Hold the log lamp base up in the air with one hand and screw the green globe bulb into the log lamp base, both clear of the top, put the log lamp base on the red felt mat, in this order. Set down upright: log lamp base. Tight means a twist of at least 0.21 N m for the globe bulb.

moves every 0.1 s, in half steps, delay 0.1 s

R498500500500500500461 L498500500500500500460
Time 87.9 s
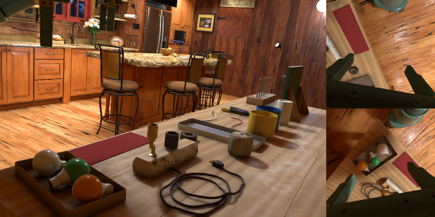C513 R443511410500600499461500592110e388447364 L455501511500600500462499592110e400462554

R500500500 L505500495497494497460
R502500500498498500500e509506496 L513504487491486494474
R506500501496496501500e520510494 L527510471484472488500
R510502500493494503500e525508498 L543516456475456484500
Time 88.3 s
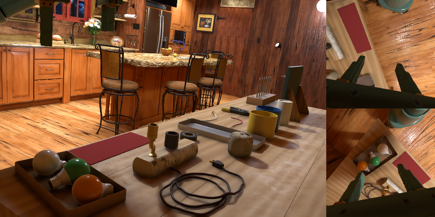C513 R444511410500600498460501592071e389447364 L457501509503600496456504589066e400462554

R516502500491492502500e530500505 L556516445466446480500
R520502501489490502500 L560516442457442480500
R522504503487488503500 L561516440455440483500
R526506502487486505500 L561516440450442486500
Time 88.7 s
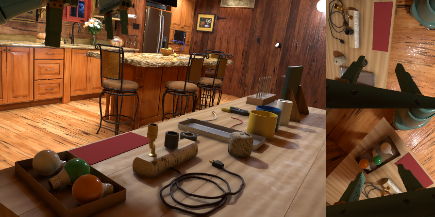C513 R448512410498599490454508588071e397446366 L470505497523594474425534556066e403468555

R528506502484486507500e548492525 L563516439447444488500
R531504501484484507500e552500522 L563516441445446491500
R531504501484484507500e550500524 L561514440442448495500
R531506501484484507500e545496529 L559512440439452498500
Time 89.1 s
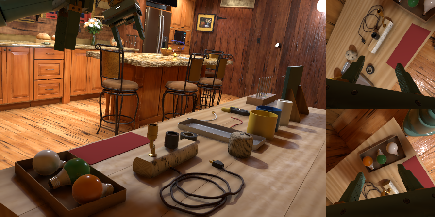C513 R454513410494598480445514582071e405445370 L482509486540580456415550514066e405473556

R528506502484484507500e544496531 L559512440436456502500
R530504503484484507500e545504527 L560512442434458503500
R529504500484486507500e543506526 L560512444431462507500
R527504500486488507500 L558512444430468509500
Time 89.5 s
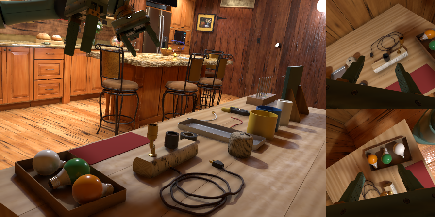C513 R461514410492594466434520572071e417445378 L496512472557554438418540459066e409485552

R522502501488490506500 L556510445430472509500
R518502502491490504500e525504518 L553510447432476509500
R512502501493492503500e521510507 L543508456442482509500
R508502500495496503500e516512502 L531506470457488507500
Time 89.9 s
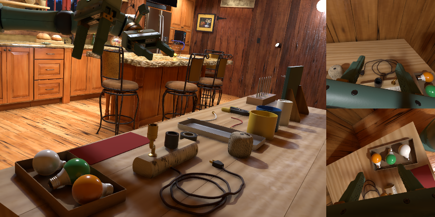C513 R465515411491591459429523566071e421445382 L506514462564530430424512436066e412496545

Re510508500 L518502486475492502500
L507500495
hold
hold
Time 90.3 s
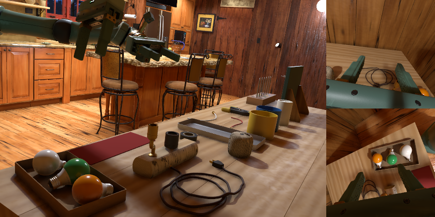C513 R466515411490590458428523565071e423447382 L510515459567521429427500432066e412505539

hold
R500504500e496494507 L500504500
R500514500e491490522 L500516500e503522503
R500530502e487496532 L500532500500500502500e508542508
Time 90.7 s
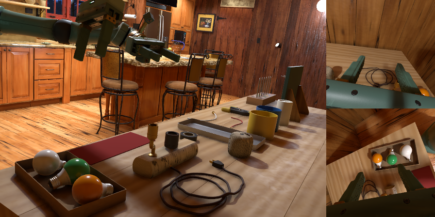C513 R466516411490590458428523565071e423447383 L510515459567521429427500432066e412505539

R502542502e489510532 L502546502e511556513
R504552501e495520530 L503556503e511562515
R502554500500498502500e499524524 L500554498e513552515
R498548500e500528518 L497546495e514522518
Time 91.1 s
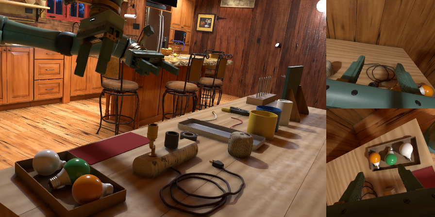C513 R467526411490590458428523565071e421448389 L510526459567521429427499432066e414516541

R498542500500500500500e497530512 L497540497e516494520
R498540500e498532508 L498538500e515486516
R500540500e501536504 L498540502e514490511
R498538500e502536502 L500540502e512494509
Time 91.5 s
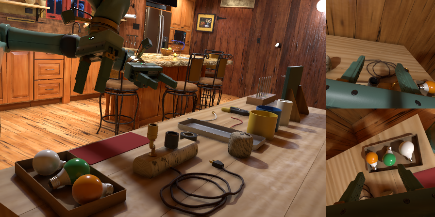C513 R466535411490590458427522565071e421454392 L510535459567521429427499432066e418517544

R498538500e500538500 L498540502e513496505
R498536500e500538500 L498536500e512498503
R498536500e498538500 L498534500e512500503
R496534499e496538499 L496532499e512502503
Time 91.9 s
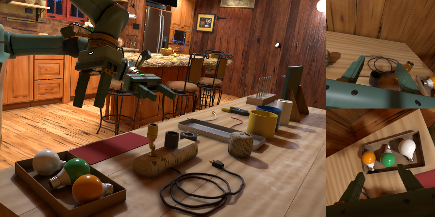C513 R466543411490590458427522565071e421462392 L510544459567521429427499432066e420516546

R496524499500500498500e490532500 L496522499e510502502
R496508499e490516498 L497506497500500498500
hold
hold
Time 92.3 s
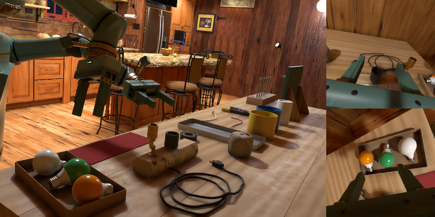C513 R466547411491590458428523565071e420468392 L510547459567521429427500431066e422516546

L498502500
hold
hold
R500510500e503510503 L500510502e505516507
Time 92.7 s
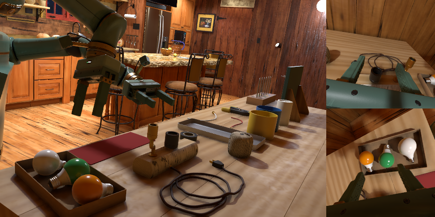C513 R466547411491590458428523565071e420468391 L510547459567521429427500431066e422516546

R502526500500500502500e507526504 L502528502500500502500e510530510
R504544501e510540502 L503548503e516540512
R504554501e510544500 L504554501e516544510
R500550500e508542500 L498552500e516542510
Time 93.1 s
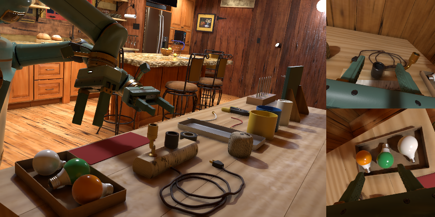C513 R467554411490590458427522565071e421473392 L510554459567521429427499431066e423521548

R498542502e504540501 L498542500e514534509
R496536499e498540500 L498536500e514530511
R496532499e492540498 L498530500e514528511
R496518499500500498500e488532499 L494514499500500498500e510518510
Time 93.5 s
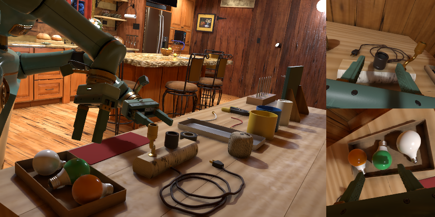C513 R466564411490590458427522565071e422481392 L510564459567521429427499431066e427529550

R496504499e490514500
Re496502499
hold
hold
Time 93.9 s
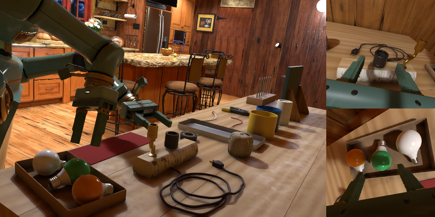C513 R466565410491590458428523565071e420485391 L509564459567521429427500431066e428531551

hold
R495506497e504506491 L504504493500502500500
R492516492e509516479 L507510485
R491532484e516530465 L516520473
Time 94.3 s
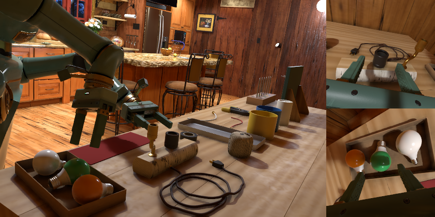C513 R465566410491590458428523565071e420486391 L510565458566521428427500432066e428532551

R491544477e521540453 L526524465e510534455
R491550475498500500500e523546452 L530522460500502500500e510538447
R491548477e519542461 L529518462e508542446
R492540482e513530472 L528512469e504542454
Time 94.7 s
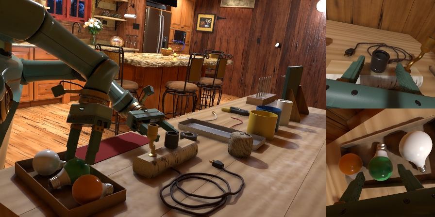C513 R464575406491590457428523565071e424493382 L516570451566521427426500433066e430539542

R495530485 L524506475
R496518491 L514502483
R497512495 L508504492
hold
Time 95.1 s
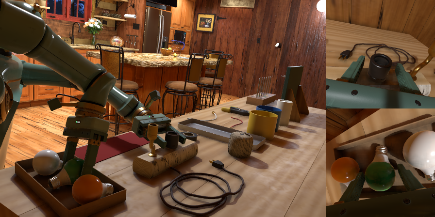C513 R463581403491590457428523565071e426498378 L520571446566521427426500433066e431547534

L500500500
hold
R500498500500500500485 L498498500500500500460
L498498500500500500460
L500498500500500500460
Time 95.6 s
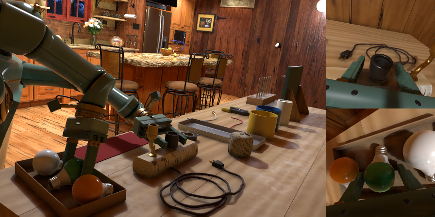C513 R463581403491590457428523565059e426499377 L520572446566521428426500433055e431547533

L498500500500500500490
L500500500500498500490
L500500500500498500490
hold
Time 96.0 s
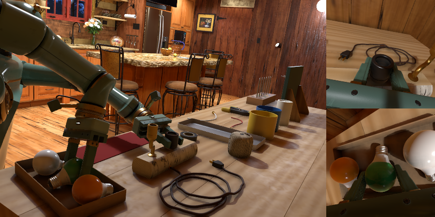C513 R463581403491590457428523565059e426499377 L520572446566521427426500433038e431548533

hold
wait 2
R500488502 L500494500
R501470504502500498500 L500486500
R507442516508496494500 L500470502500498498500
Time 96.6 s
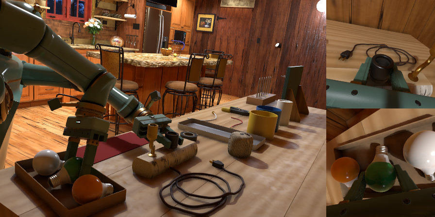C513 R463580403491590457428523565059e426498378 L520572446566521428426500433038e431547533

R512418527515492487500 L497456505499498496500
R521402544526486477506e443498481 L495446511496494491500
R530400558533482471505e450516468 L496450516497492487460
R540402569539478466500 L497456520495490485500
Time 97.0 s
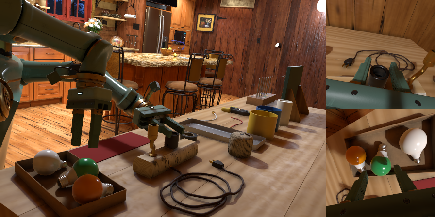C513 R467563410505595470426523563056e416495376 L520563447569517430429502430040e430540534

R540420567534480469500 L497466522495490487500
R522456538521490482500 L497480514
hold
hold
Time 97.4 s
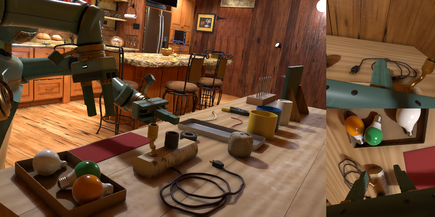C513 R473550421523597490423524560055e412499372 L520557451574510434433505426000e429533536

R500500500
hold
R498500500498500502512 L498500502500500500540
R497506495495502503500 L495502503500502502540
R496516489490506508500 L490506508501502504540
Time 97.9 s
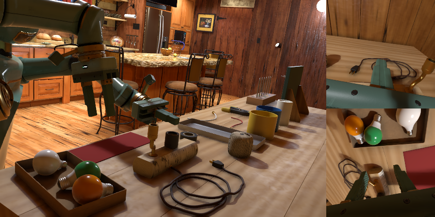C513 R473550420523597490423524560057e412499372 L520557451574511433433505426003e429533536

R496528481480512514500e522478528 L485512511503504507532
R496536474471516518500e539476536 L481518512503506507500
R494542472468518521500e550480540 L479524512502508509500
R494542472466518523500e559488538 L477528509504508509500
